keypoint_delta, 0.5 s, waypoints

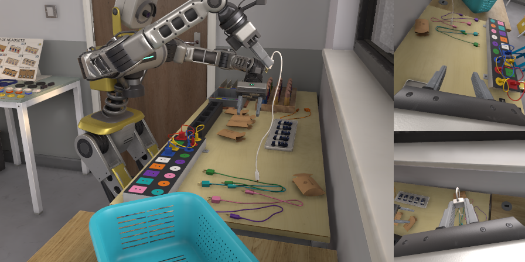R 182 170 1006, 66 75 7, 11 0 -99, 22. L 191 421 1365, -20 67 -71, -96 0 26, 60. Base. Camera 1320, 0 34 94, 100 0 0

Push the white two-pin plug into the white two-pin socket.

R494475499509493481504493525 L500500500 B500500500
